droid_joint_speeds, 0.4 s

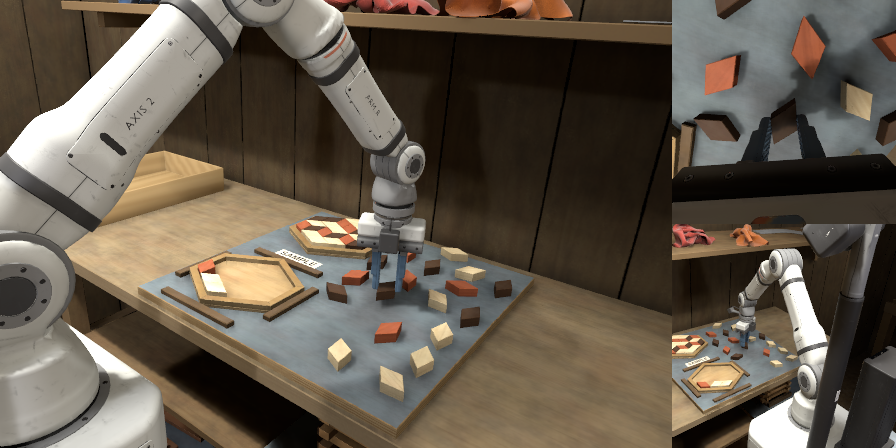R joints 14 39 98 0 42 -39, 606 -131 57, 1 0 -100, 42 -91 0, 29. Torso joints 533. Base. Camera -115 -536 495, 75 55 -37, 60 -80 4

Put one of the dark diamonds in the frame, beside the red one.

[-0.16, -0.23, 0.25, 0.00, -0.03, 0.32, 1.00, 0.000, 0.000, 0.000, 0.000]
